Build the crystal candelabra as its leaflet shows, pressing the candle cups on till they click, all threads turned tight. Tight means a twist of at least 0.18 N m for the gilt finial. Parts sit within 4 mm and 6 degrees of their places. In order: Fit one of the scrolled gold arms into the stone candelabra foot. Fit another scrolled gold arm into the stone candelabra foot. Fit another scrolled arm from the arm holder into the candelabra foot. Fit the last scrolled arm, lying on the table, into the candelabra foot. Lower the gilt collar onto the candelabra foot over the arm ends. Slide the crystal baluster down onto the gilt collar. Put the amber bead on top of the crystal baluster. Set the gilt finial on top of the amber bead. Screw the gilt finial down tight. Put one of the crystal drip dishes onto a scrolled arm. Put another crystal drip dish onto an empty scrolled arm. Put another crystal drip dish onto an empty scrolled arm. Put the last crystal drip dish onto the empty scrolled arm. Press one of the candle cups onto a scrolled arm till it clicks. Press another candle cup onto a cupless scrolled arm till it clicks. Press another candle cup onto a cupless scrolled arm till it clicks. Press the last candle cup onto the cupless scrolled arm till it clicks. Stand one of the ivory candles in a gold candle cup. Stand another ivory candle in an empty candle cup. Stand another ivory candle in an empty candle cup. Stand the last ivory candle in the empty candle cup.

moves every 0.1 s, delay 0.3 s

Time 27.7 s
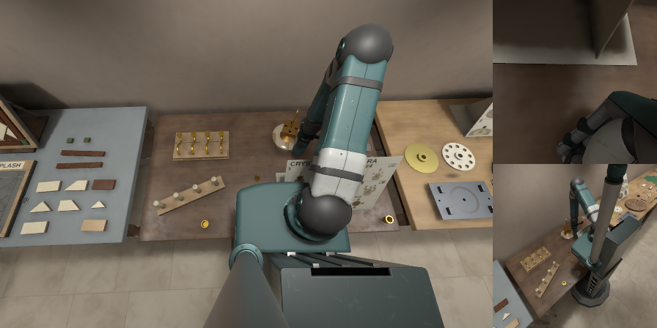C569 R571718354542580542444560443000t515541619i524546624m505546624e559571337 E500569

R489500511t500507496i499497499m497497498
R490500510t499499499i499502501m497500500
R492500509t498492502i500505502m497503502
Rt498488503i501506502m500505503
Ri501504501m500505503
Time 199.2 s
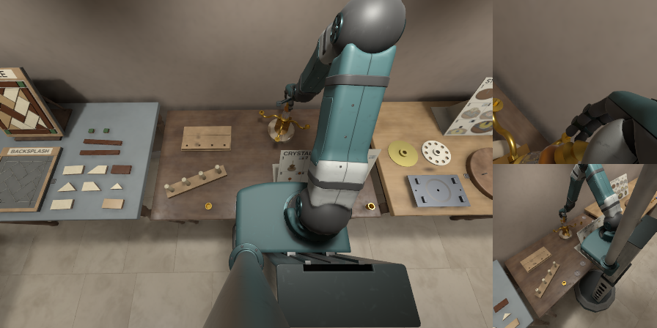C569 R550682395510600501495500600044t516516625i524576626m506575625e547552325 E500569

R500500500500499499500
R500500500500495496500
R500500500498489493500
R499500499494483489500
R498499500490477486500
R498498501485472485500
R498497501479467484500
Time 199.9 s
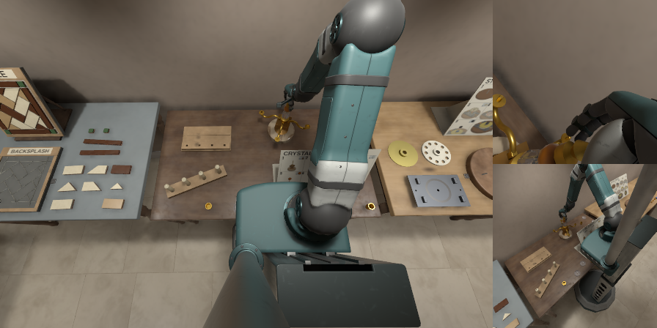C569 R550683395515599500488501599044t515517625i523577626m506576626e546551325 E500569

R496497501474461485500
R495497501471455487500
R496496500473451490500
R497496498477448494500
R498498495486445496500
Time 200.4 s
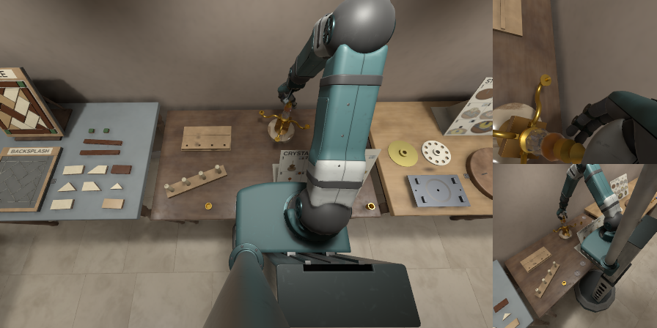C569 R550681394541590489448534578044t515517625i523577626m506576626e544554328 E500569

R500500493494443498500
R502500493498443500500
R503499494500445500500
R504500496500449500500
R504500497500455500500
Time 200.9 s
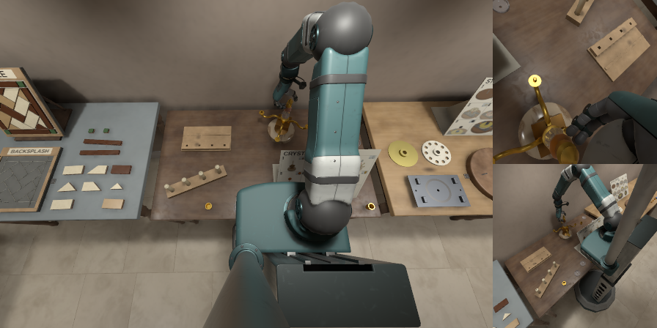C569 R549680394559580514422560482044t515517625i523577626m506576626e541559332 E500569

R504500498500463500500
R503500498500471500500
R502500499500478500500
R502500500500485500500
R501500500500492500500
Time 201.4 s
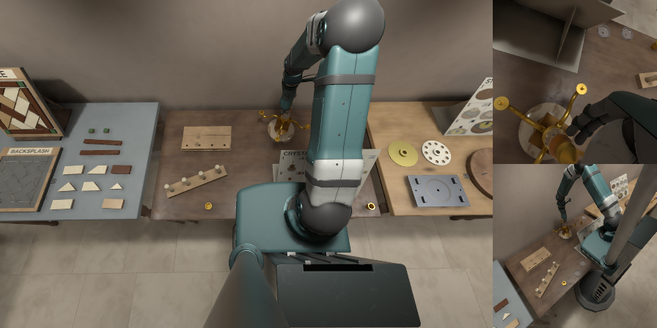C569 R550679393530580552461560431044t515517625i523577626m506576626e542554328 E500569

hold
hold
Rt500506500i500495500m500494500
hold
Rt500506500i500495500m500494500
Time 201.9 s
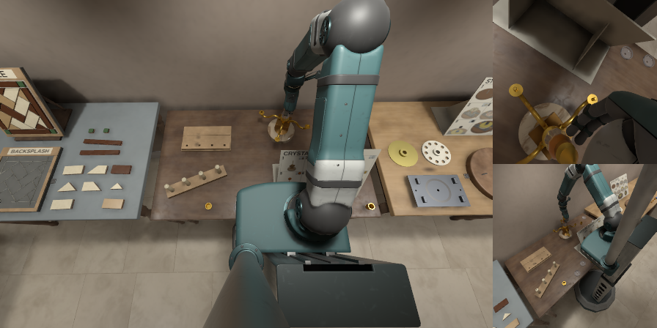C569 R550680393513580559483560422044t515517625i523577626m506576626e543554327 E500569

Rt500505500i500495500m500494500
Rt500505500i500495500m500494500
Rt500505500i500494500m500499500
Rt500500499i500494500
Ri500494500
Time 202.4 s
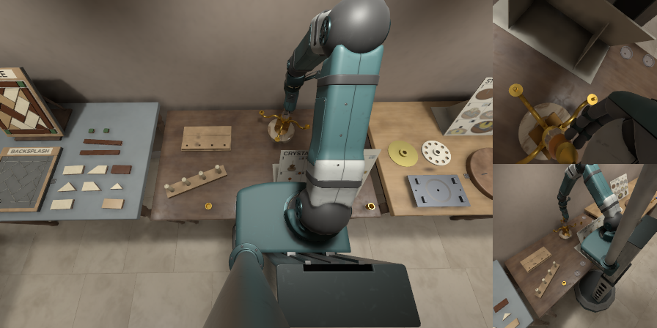C569 R550680393513580559483560422030t515524625i523570626m506569626e543554327 E500569

Rt501508498i500497499m500494498
Rt502521495i499492497m500489496
Rt503531490i498487495m500485494
Rt503528491i498488496
hold
Rt502528490
